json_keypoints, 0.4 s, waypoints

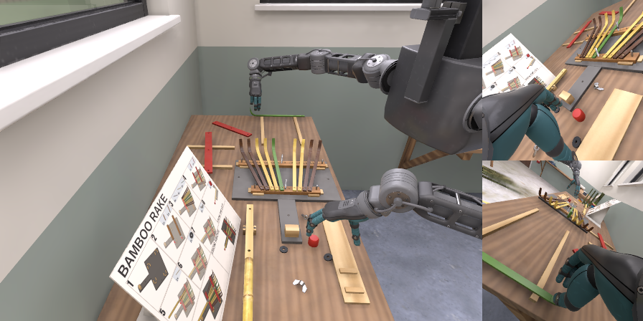R 362 -717 52, 1 1 -100, 36 93 1, 17, tips 15 31 124, 23 63 125, 6 63 125, -10 40 66. L 503 225 73, 0 0 -100, -71 71 0, 96, tips 15 12 123, 21 -106 124, 4 -106 125, -13 -107 122. Base. Camera 906 665 650, -26 -80 -54, -95 31 0
{"right": {"points": [361.6, -717.8, 172.2, 355.6, -733.8, 51.9, 369.0, -699.3, 52.4], "thumb": [14.5, 31.0, 124.4], "index": [23.4, 63.0, 125.2], "middle": [5.8, 63.0, 125.5], "ring": [-10.2, 40.3, 65.5]}, "left": {"points": [503.1, 224.9, 193.3, 462.3, 266.1, 73.2, 544.3, 184.0, 73.3], "thumb": [15.1, 12.0, 123.1], "index": [21.1, -105.7, 124.2], "middle": [4.0, -106.2, 125.3], "ring": [-12.5, -106.9, 121.5]}, "base": [0.0, 0.0, 0.000]}

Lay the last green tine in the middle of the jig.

{"right": {"points": [361.9, -720.5, 130.4, 355.3, -737.8, 10.5, 368.1, -703.5, 10.4], "thumb": [14.7, 31.5, 124.2], "middle": [5.8, 63.0, 125.4], "ring": [-10.2, 40.3, 65.6]}, "left": {"points": [502.9, 225.2, 193.1, 462.0, 266.4, 73.2, 544.0, 184.3, 73.1]}}
